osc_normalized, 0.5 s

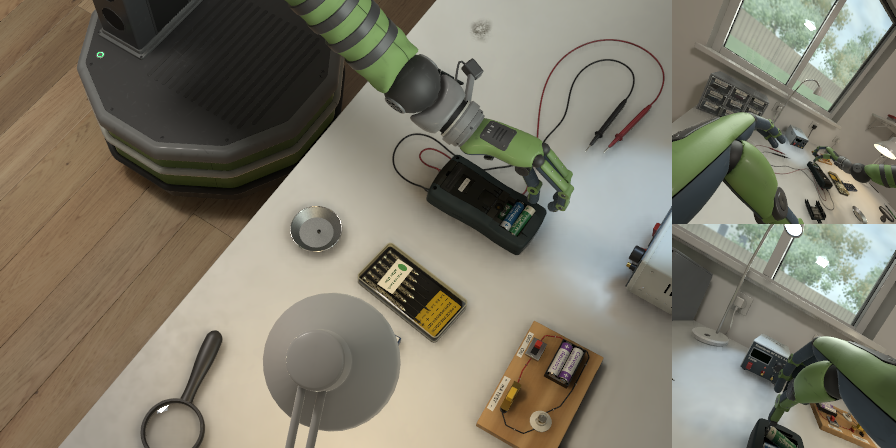R 931 -275 76, 52 7 -85, 85 -3 52, 23, tips 15 21 147, 23 59 144, 6 60 144. L 575 177 254, 17 -90 -41, -98 -12 -14, 118, tips 15 27 141, 23 -110 144, 6 -110 144. Camera 1091 -957 1178, -30 38 -87, 82 57 -3

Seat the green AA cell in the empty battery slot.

[0.006, 0.003, 0.006, -0.011, 0.004, -0.001, 0.60, 0.000, 0.000, 0.000, 0.000, 0.000, 0.000, 0.000, 0.000, 0.000, 0.000, 0.000, 0.000, 0.000, 0.000, 0.000, -1.00, 0.000, 0.000, 0.000, 0.000, 0.000, 0.000, 0.000, 0.000, 0.000]
